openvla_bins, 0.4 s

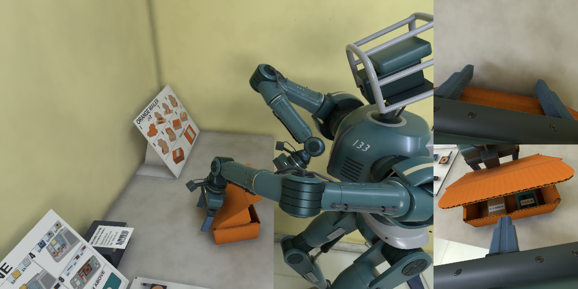R 163 145 930, -72 65 25, -18 -51 84, 0. L -49 241 935, -33 83 45, -17 -52 84, 100. Base. Camera 742, -2 -85 -53

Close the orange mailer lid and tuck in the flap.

127 89 103 129 132 121 0 128 128 128 128 128 128 233 128 128 128
